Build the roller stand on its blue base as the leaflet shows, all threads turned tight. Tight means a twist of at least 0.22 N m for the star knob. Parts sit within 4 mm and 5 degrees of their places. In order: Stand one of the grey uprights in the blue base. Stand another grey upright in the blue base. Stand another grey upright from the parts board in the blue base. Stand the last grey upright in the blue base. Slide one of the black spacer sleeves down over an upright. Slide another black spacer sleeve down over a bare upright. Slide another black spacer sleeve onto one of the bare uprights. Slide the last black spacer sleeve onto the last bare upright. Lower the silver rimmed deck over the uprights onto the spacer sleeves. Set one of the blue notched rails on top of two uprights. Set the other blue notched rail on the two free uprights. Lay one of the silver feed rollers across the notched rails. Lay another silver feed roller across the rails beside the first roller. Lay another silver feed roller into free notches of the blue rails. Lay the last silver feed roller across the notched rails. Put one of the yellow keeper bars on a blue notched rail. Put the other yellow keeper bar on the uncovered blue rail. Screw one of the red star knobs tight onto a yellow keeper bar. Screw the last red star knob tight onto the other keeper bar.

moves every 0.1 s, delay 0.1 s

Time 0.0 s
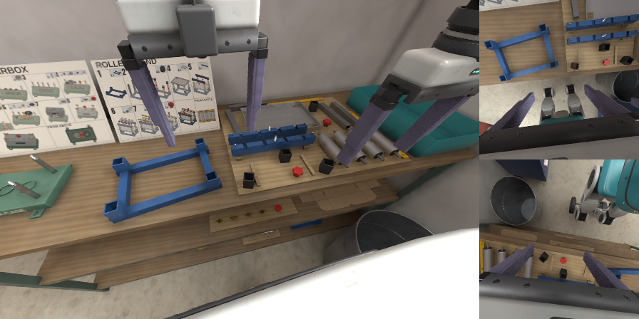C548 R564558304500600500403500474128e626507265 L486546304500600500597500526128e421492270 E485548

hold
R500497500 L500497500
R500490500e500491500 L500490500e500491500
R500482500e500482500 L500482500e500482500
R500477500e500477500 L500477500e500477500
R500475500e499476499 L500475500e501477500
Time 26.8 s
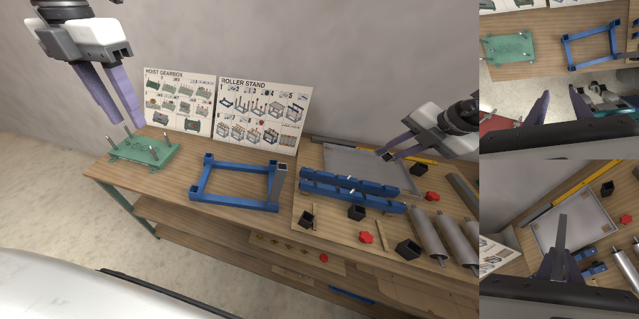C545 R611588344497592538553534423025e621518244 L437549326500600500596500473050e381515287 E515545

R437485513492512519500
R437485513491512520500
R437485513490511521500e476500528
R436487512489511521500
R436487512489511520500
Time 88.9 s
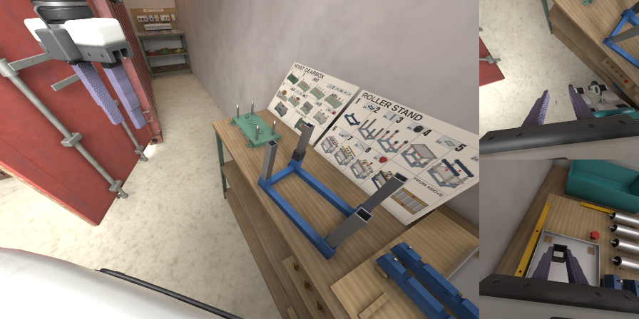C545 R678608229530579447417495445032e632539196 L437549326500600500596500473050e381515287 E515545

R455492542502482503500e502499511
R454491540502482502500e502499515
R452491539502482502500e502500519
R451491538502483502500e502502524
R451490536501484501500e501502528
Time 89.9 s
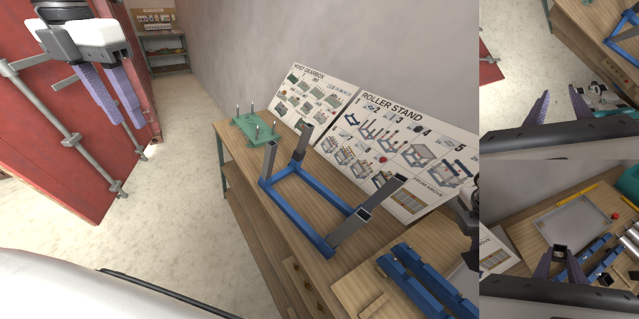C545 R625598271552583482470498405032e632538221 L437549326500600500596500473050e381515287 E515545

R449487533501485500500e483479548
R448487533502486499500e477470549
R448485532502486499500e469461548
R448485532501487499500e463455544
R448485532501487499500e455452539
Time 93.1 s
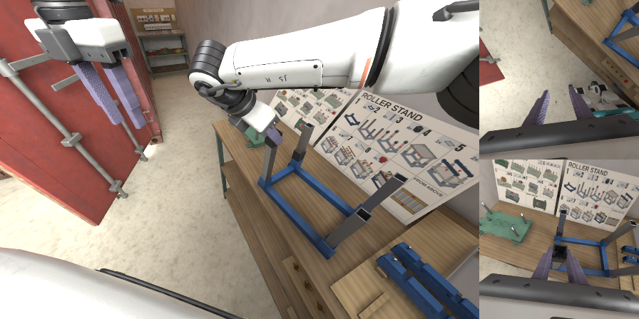C545 R524572342554576536556500417032e551506280 L437550326500600500596500473050e381515287 E515545

R500532500
R500536500
R500537500
R500538500
R500538500
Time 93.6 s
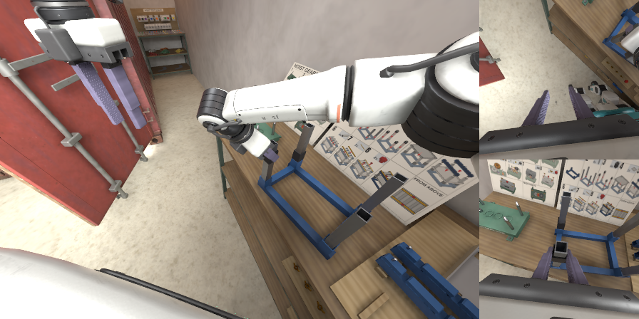C545 R524590342554576536556500417032e550515282 L437549326500600500596500473050e381515287 E515545

R500538500
R500536500
R500528500e501524504
R500519500
R500511500
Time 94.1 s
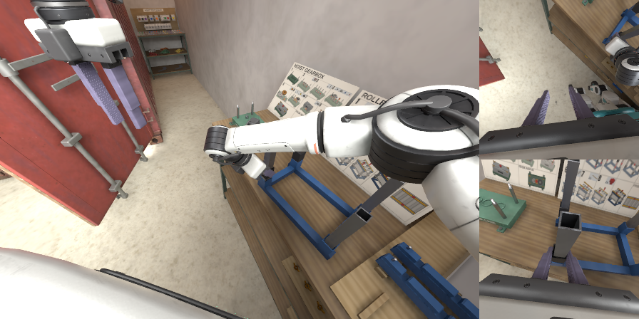C545 R524609342554576536556500417032e548527285 L437550326500600500596500473050e381515287 E515545

R500505500
R500502500
hold
hold
R500500500
hold
hold
hold
R500500500500500500514
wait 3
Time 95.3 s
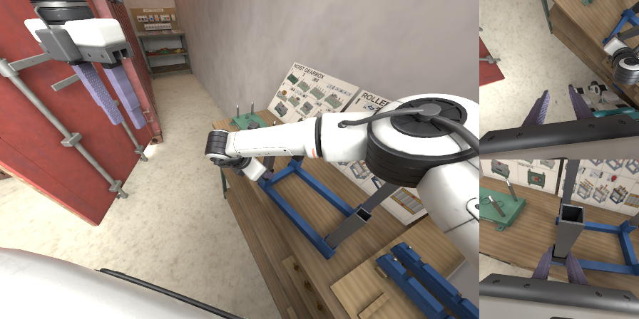C545 R524610342554576536556500417032e548529285 L437550326500600500596500473050e381515287 E515545

hold
hold
hold
Re504508501
Re506515502
R499500499e507514501
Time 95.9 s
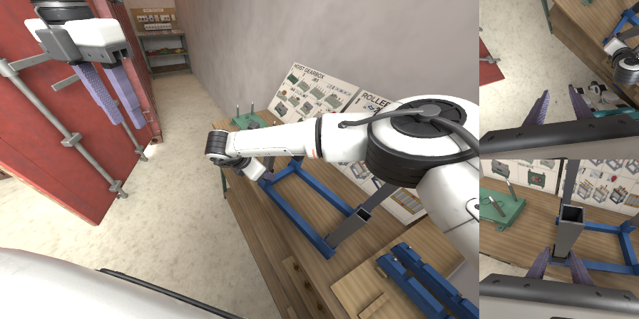C545 R524610342554576536556500417046e549530285 L437550326500600500596500473050e381515287 E515545

R494496496e501510501
R488492492
R482487488
R481483487500499500500
R488482488499497501500e498484499
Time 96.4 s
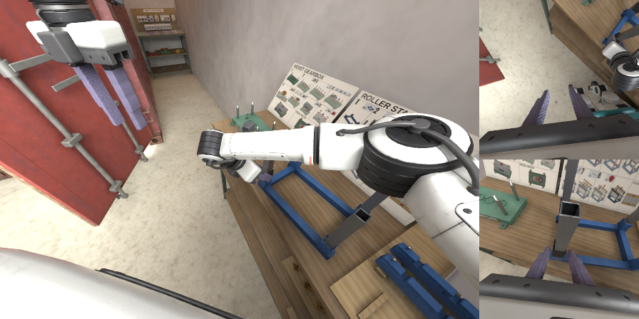C545 R519608339553577536556500417046e548534286 L437550326500600500596500473050e381515287 E515545

R499482488497494502500e514479499
R509474484496490504500
R517465478495486505500
R522460475494484505500
R524459474494484504500
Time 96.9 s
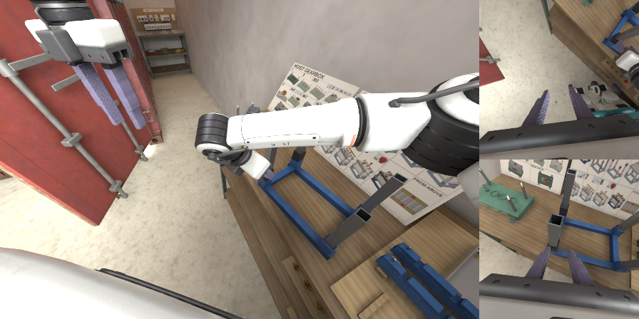C545 R519593330543581540568499427046e561522284 L437550326501600500596500473050e381515287 E515545

R525461476495484503500
R523466481496485502500
R517476490496488501500
R511486497497492500500
R505494500
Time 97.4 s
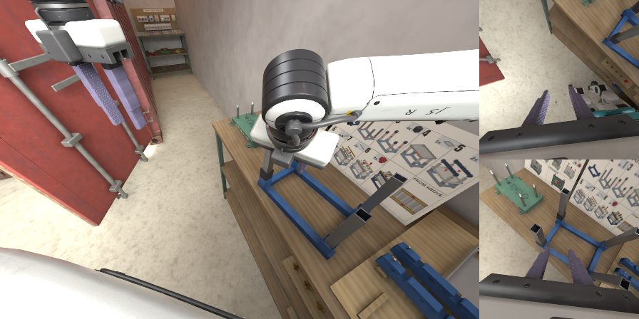C545 R531574319526586543586499449046e586511275 L437550326501600500596500473050e381515287 E515545

R501499500499499500500
hold
hold
B500500499
B500500494
